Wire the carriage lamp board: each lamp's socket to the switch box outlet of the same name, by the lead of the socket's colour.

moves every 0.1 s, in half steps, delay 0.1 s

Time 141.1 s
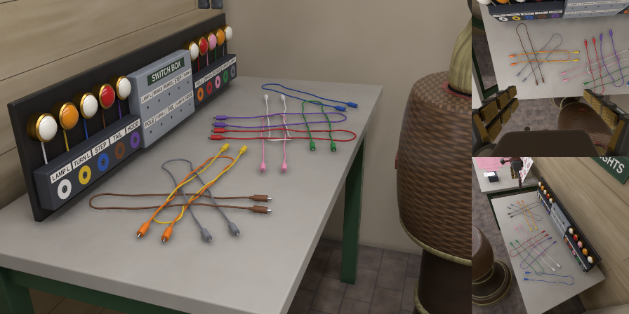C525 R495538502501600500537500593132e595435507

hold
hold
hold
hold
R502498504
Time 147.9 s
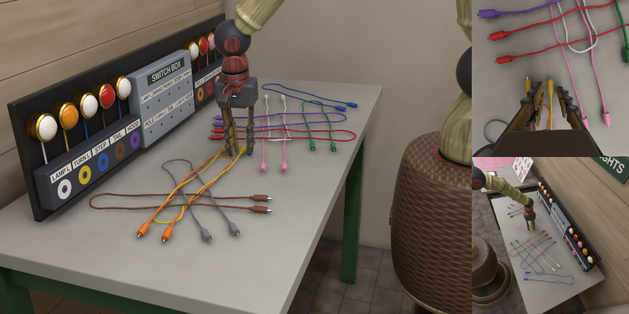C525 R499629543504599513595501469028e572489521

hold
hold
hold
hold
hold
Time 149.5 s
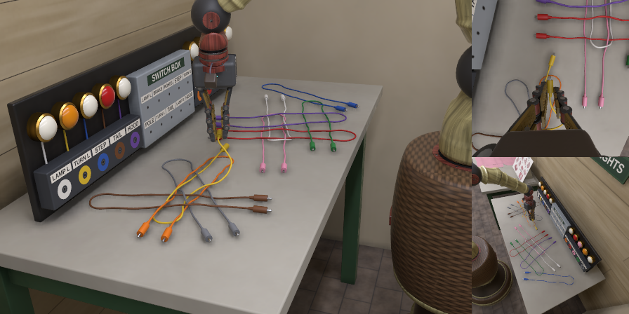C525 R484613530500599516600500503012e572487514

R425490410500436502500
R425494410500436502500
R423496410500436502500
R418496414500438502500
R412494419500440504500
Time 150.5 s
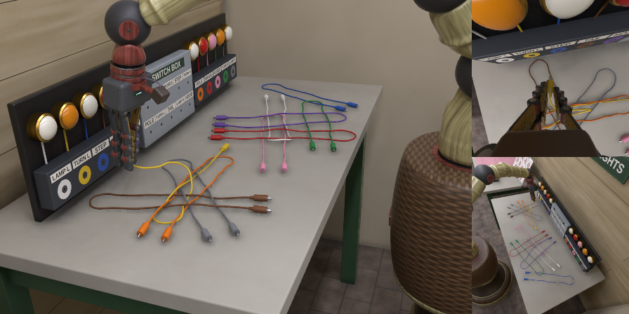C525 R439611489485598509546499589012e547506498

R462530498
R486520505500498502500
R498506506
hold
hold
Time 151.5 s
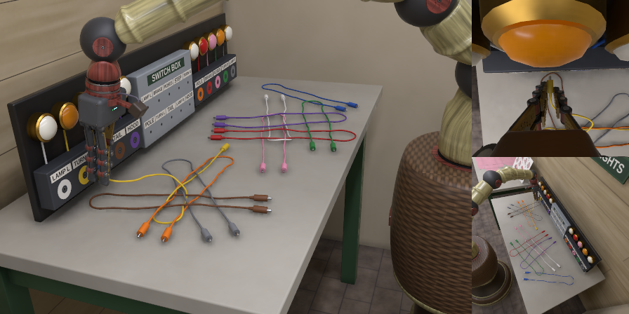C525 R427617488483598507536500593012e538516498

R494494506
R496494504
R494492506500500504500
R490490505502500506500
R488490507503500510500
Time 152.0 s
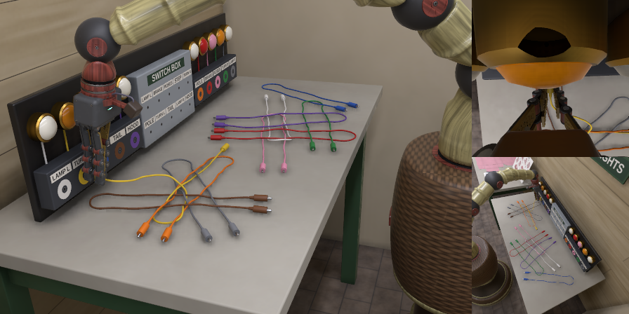C525 R425617489484598507536500593012e537518498

R490490505503500510500
R490488507
R486486507502500508500
R483484509
R488484507502500508500
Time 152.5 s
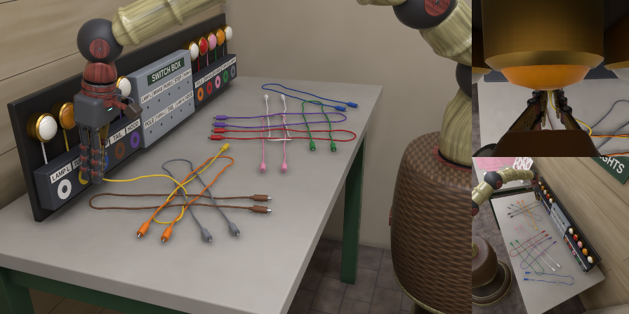C525 R423617489480598508536500593013e537518498

R483482509
R481482509
R481486509502502508500
R481488509
R486490507
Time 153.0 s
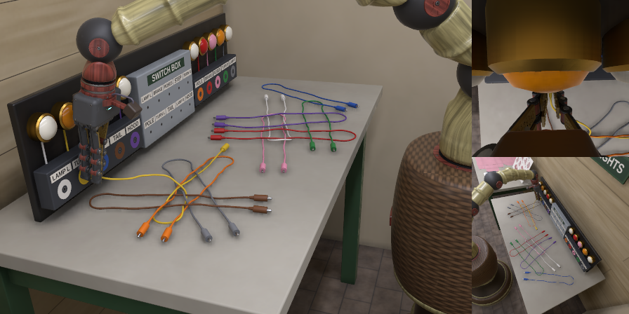C525 R423617489480598508536500593013e537519498

R488492507502500506500
R494494506
R498496504500500504500
R502498502
R506500502500500502500
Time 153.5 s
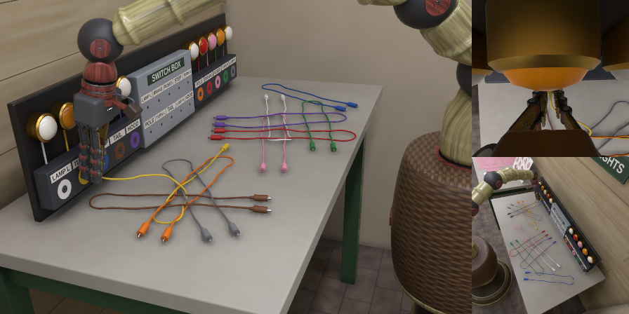C525 R423617489479597508536500593013e537518498

hold
R506500502
hold
hold
R504500502500502498517
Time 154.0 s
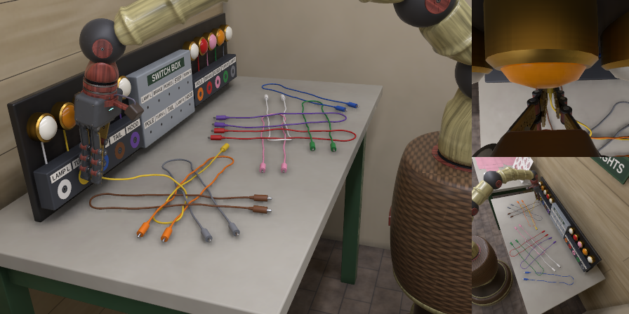C525 R423617489478597508536500593013e538517498

R502500502
hold
hold
hold
hold
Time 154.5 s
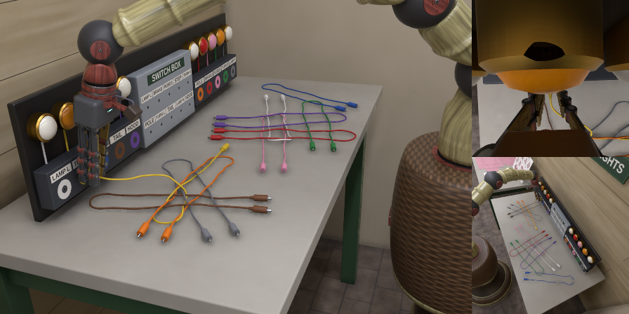C525 R423618489479597508536500593030e538518498

hold
hold
R510480499
R520462493500496500500
R535446478500478500500
R548452464500458498500
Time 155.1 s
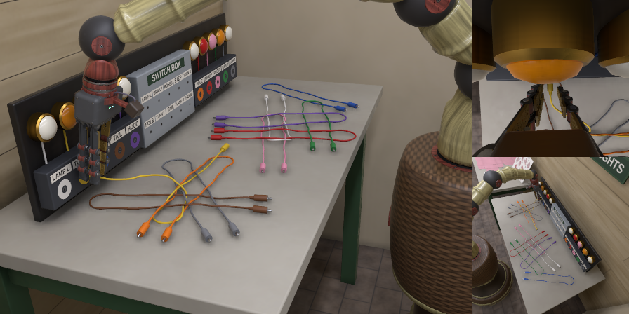C525 R425615489479597508536500593030e540515498

R549472453500440496500
R543496448500428496500
R539510448500422496500
R539510450500420494500
R541506448500418494500
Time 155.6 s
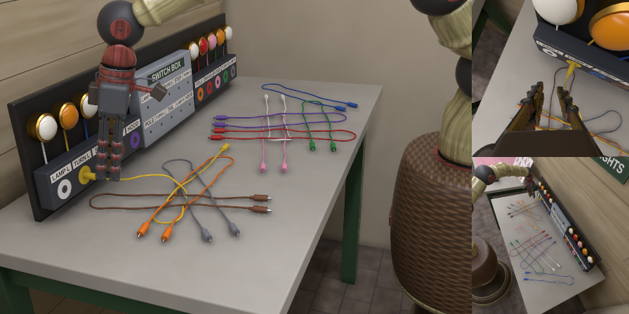C525 R435610477480598497483499599030e548506496

R541506448502418496500
R543508448502420498500
R541508450502424496500
R538508454502428496500
R534510460504434498500
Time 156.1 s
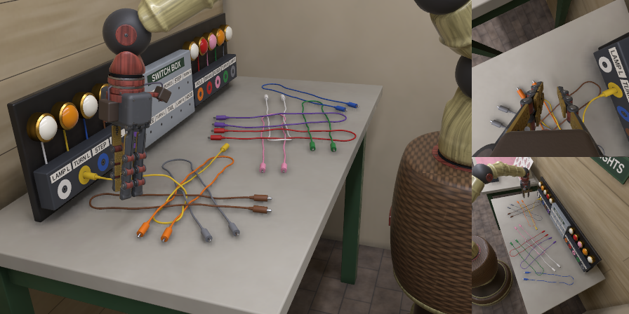C525 R445613463489599488423500564030e549505493

R528506467502446500500
R521504475502460498500
R515500487500476498500
R508500494500490500500
hold
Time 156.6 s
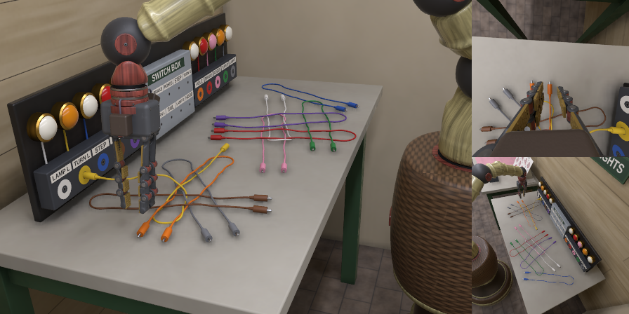C525 R451615455497599487403500526030e548507489

hold
hold
hold
R503510510500502500500
R507528518500506500500
R511548525500508500500
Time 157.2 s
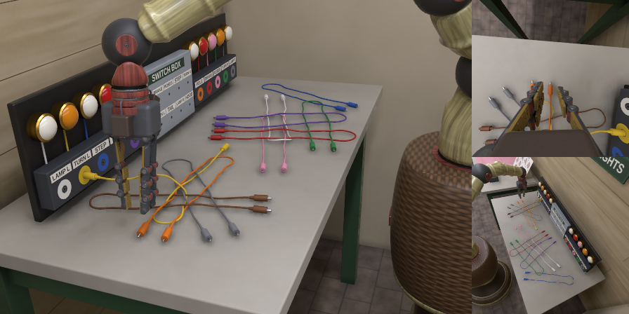C525 R451616456497599487403500525030e549507490

R511556523500508500500
R507550514
R504540506
R502518502
hold
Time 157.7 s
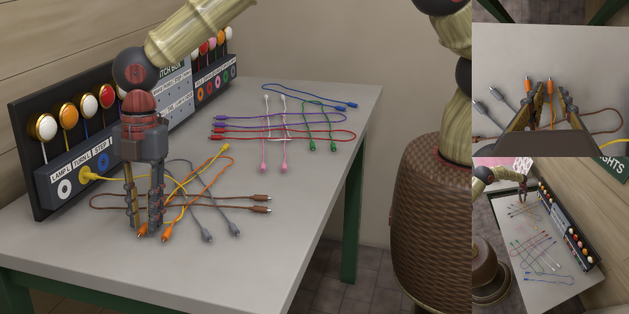C525 R453629460496599487405500530030e546510491

hold
R504502502500500500477
hold
hold
hold
hold
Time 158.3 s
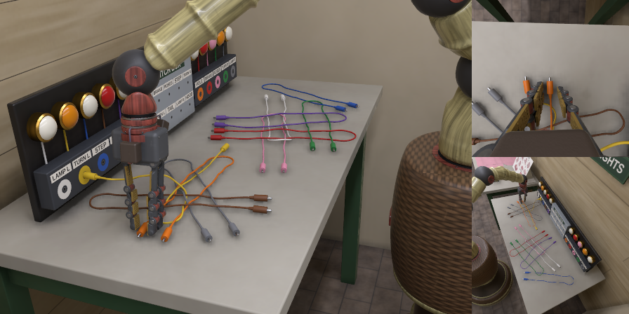C525 R453630460497599487405501530029e546511491

R502500502500500502500
R500500502
hold
hold
hold
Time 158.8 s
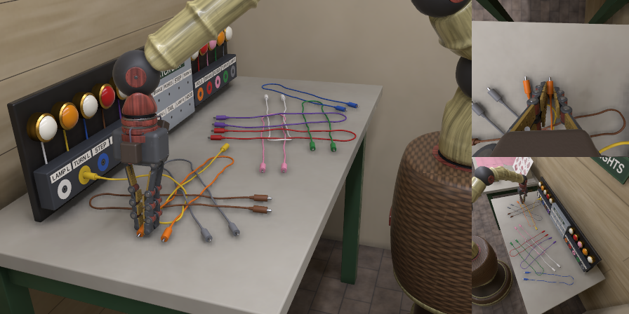C525 R453630460496599487405500530013e546511491

hold
hold
R502482502
R502462508500504502500
R503438526498512502500
R505426548498524500500
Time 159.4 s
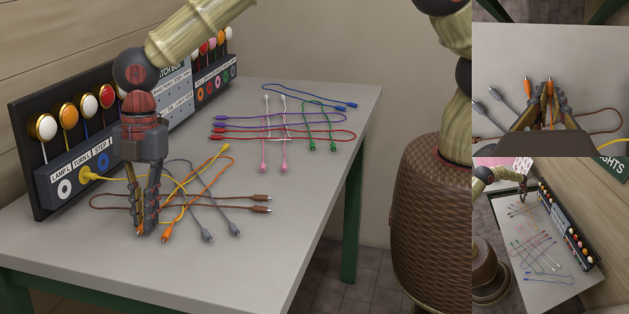C525 R452627460496599487405500531012e547509491

R508430579498540500500
R509446603498554500500
R514462619496562502500
R520474621498566502500
R530484622498568502500
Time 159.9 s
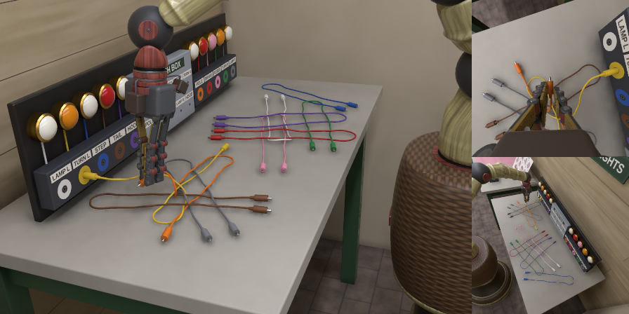C525 R454613481490599487423500564012e556498502

R536492620500568502500
R538494620500570504500
R534498622500570504500
R521498623500568502500
R507498625500564502500
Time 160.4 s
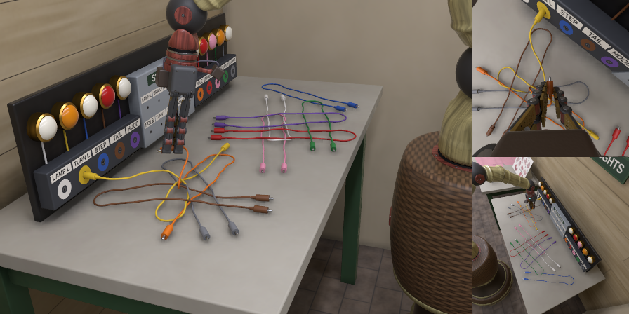C525 R462611512480598494475500597012e567490513

R487498624502560502500
R474500621502556502500
R462510608502548502500
R461522590502538502500
R467532560504522502500
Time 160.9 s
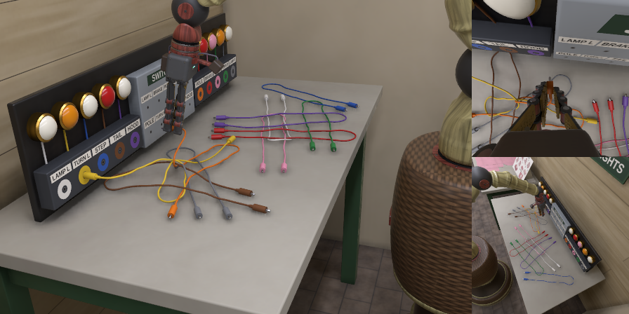C525 R459612543479598505526501597012e564493523

R474532531504510502500
R487522509
R496506502
hold
hold
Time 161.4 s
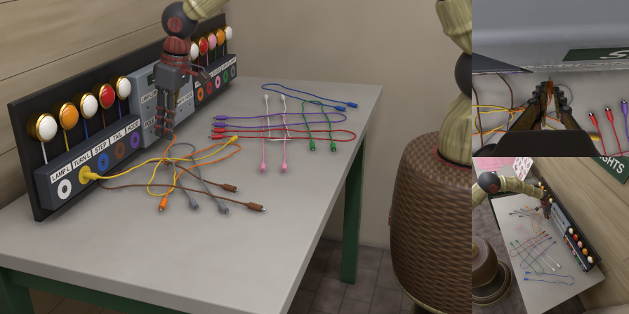C525 R453619551479597509537500593012e557499526

hold
hold
hold
hold
hold
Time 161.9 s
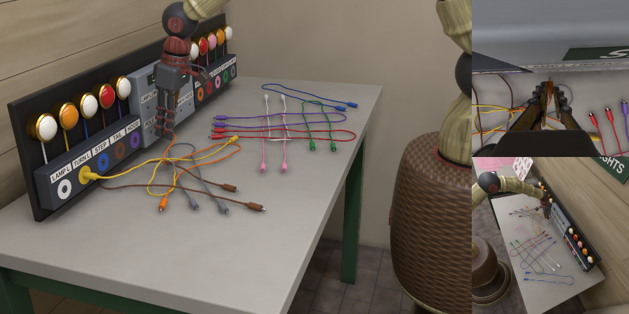C525 R453619551479597509536500593012e557499526

R502496502
hold
hold
R496496502500500502500
R492496502
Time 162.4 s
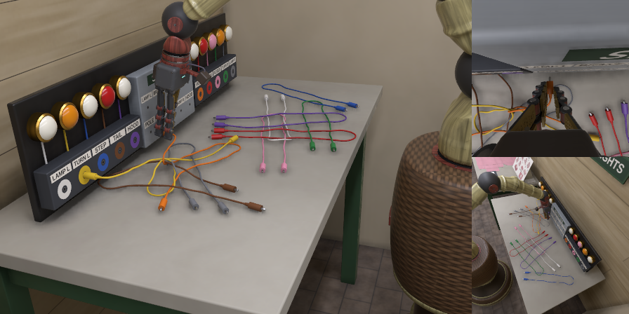C525 R453619551479597509536500593012e557499526

R490496503500498502500
R492496504
R494496506
R494496506
R492496506
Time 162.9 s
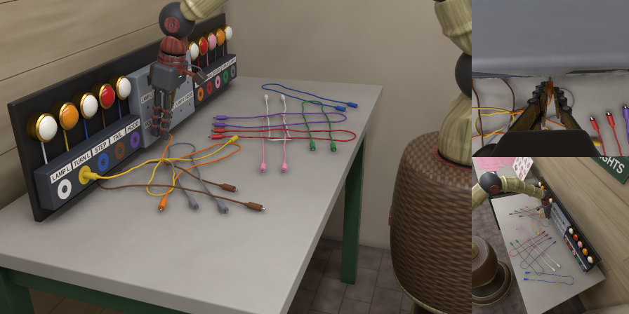C525 R450619552478597508536500593012e556500527

R490494505
R488492505
R486492507502500504500
R484490507502500506500
R481488509502500508500
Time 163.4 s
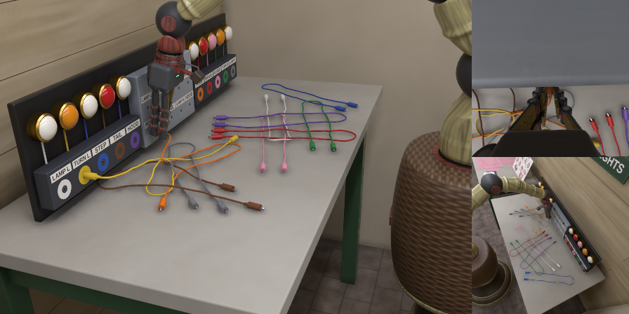C525 R449619552479597508536500593012e554502527

R479486509
R479486509504500508500
hold
R484488507502500506500
R486490507
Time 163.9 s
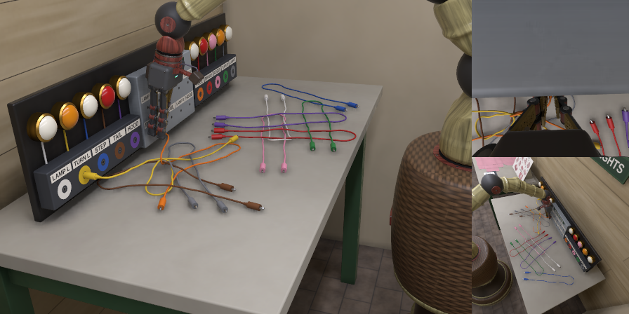C525 R448619552478597509536500593012e554502527

R488492505
R492492504502500504500
R496494502
R502496502500500502500
R504498500
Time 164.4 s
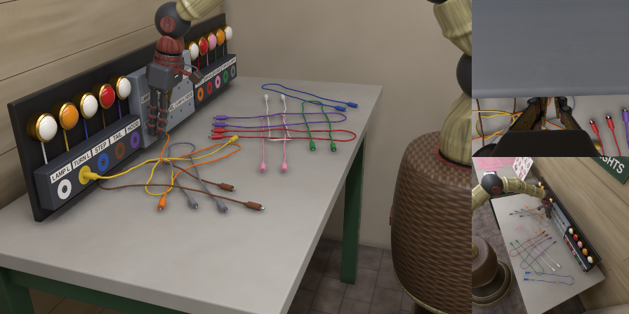C525 R448619552478597508536500593012e554502527

R506498500
hold
hold
R502498500500500498517
hold
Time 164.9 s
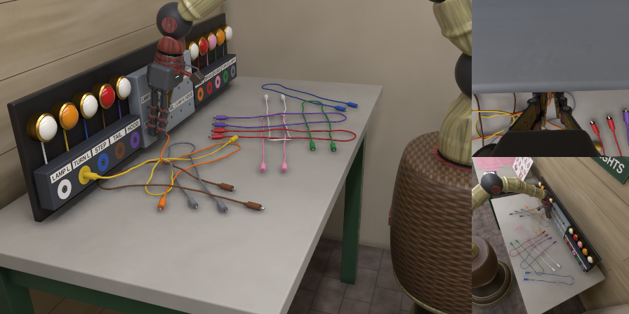C525 R448619552477597508536500593012e555501527

R500498502
hold
hold
R502496500
hold
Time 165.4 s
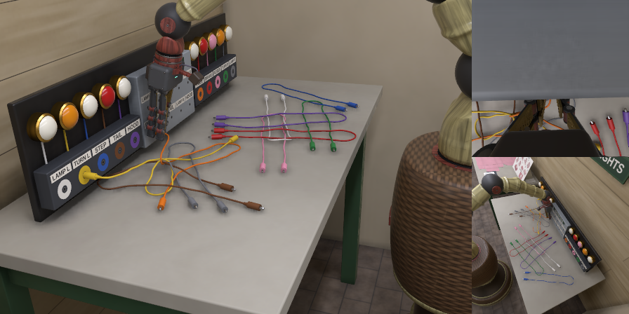C525 R448620553478597508536500593024e554502527

hold
hold
R510482499
R520466497500504500500
R538448498500516500500
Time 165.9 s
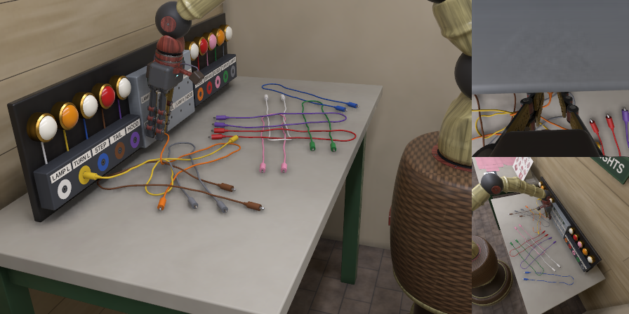C525 R449618552478597508536500593029e555501527

R554446501498530500500
R564464509498550498500
R567490518496566496500
R565506521496572496500
R563506525496574496500
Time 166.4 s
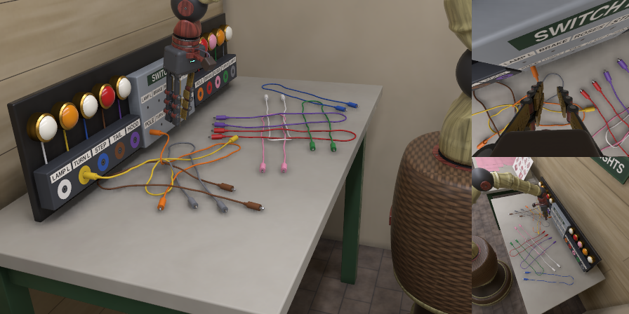C525 R463611554484598515569501572029e564493524

R565502523496574496500
R565502523496574498500
R563502523496574498500
R561504525496574498500
R557504525496572500500
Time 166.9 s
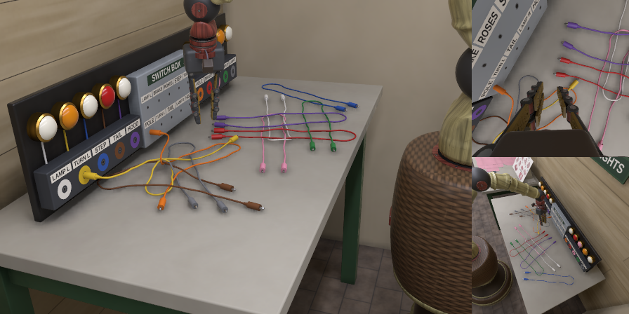C525 R478612560497598518599500515029e569490525

R557506523496570500500
R555506521496566500500
R551506519496560500500
R541506514496548502500
R529504512498534502500
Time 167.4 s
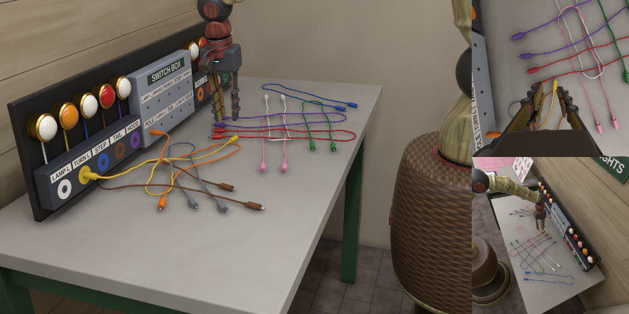C525 R492614565506599514591500458029e572489528

R518502507498520500500
hold
R504498502500502500500
hold
R504496500
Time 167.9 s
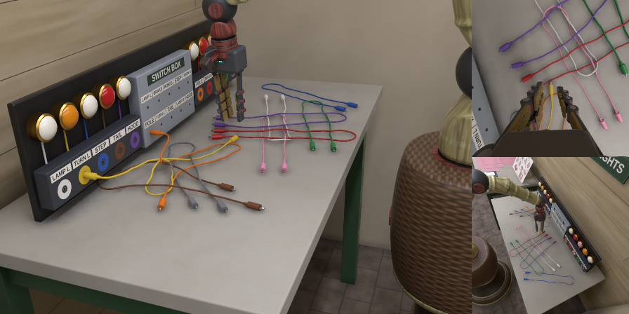C525 R495615566507599512584500446030e573489530

hold
R502498500500500500491
R498508494
R495520488
R495534488
R499544490500498500500
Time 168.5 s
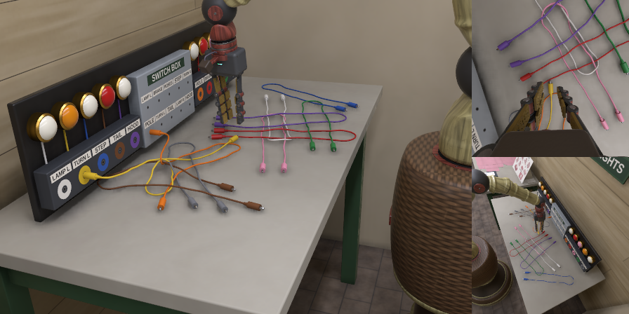C525 R494617564507599512584500446027e572490529

R502546496
R500542498
R498530494
R495516488500500502486
R496504492
